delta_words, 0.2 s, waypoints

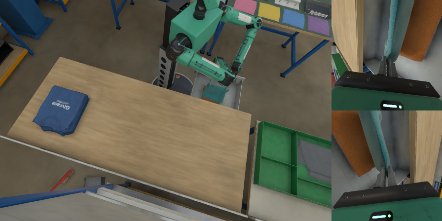R 515 1325 813, -20 70 -68, -20 -71 -67, 7. L 666 1327 769, -19 70 -68, 20 71 68, 4. Base. Camera 2123, 7 93 37, 100 -8 0

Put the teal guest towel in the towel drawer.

R right 3 down 10 away 11 tipaway 1 tipright 1 close 1 L right 4 down 10 away 13 tipaway 1 close 4 B500500500
